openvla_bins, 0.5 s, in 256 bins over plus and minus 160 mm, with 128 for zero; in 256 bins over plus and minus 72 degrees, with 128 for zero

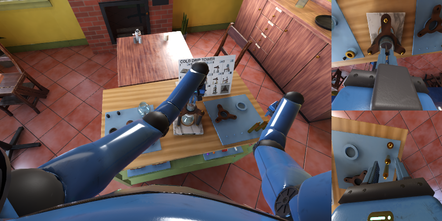R 628 43 854, 22 41 88, 52 72 -46, 45. L 153 -57 818, 2 54 84, 99 12 -10, 11. Base. Head 3 57. Camera 917, 0 -54 -84

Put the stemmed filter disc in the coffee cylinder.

128 128 128 128 128 128 122 128 133 136 128 128 128 0 128 128 128 128 128
